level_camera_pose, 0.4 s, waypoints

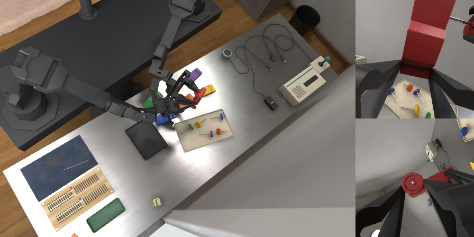R 179 810 363, 96 6 29, -13 96 24, 29. L 216 876 416, 83 -6 -55, -53 18 -83, 40. Camera 1057, 15 93 35, 99 -16 0
R545702341596506529487596524029 L554719354583494445447518417040

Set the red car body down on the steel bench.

R546702342596506528487596524027 L554719354583494445447518417035
